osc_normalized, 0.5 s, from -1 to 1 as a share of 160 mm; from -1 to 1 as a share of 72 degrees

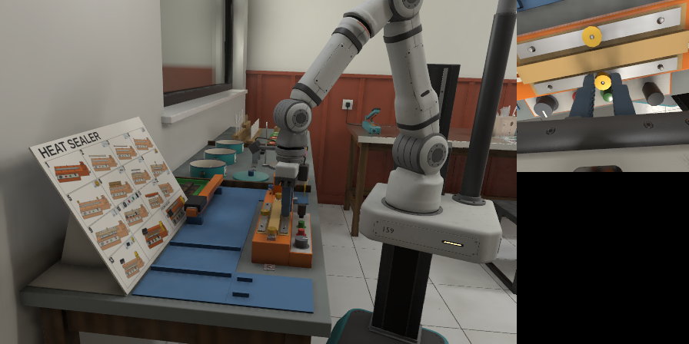R 378 -258 879, 1 0 -100, -97 -23 0, 19. Base. Camera 1154 49 1201, -86 -43 -27, -45 89 3

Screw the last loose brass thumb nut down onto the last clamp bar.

[-0.002, 0.003, -0.001, 0.001, -0.004, -0.644, 0.99, 0.000, 0.000, 0.000]
